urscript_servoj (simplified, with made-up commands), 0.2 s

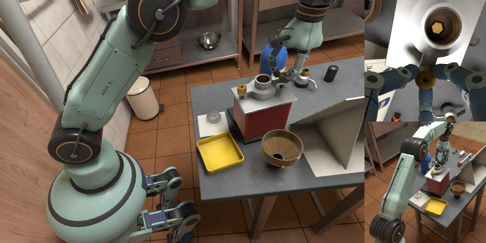R joints 12 34 54 3 92 -73, 547 -109 206, -17 4 -98, 48 88 -5, 19, tips 0 -18 147, 16 9 147, -15 9 145. Torso joints 143. Base. Camera 150 -439 583, 15 66 -73, 89 -41 -20
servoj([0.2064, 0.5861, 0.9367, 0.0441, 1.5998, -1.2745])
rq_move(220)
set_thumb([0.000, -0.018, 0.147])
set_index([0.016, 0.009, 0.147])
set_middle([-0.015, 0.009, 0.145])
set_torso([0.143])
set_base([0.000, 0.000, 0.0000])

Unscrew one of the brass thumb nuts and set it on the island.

servoj([0.2116, 0.5929, 0.9255, 0.0518, 1.6118, -1.7756])
rq_move(247)
set_thumb([0.000, 0.000, 0.137])
set_index([-0.003, -0.003, 0.135])
set_middle([0.001, -0.002, 0.136])
set_base([0.000, 0.000, -0.0001])
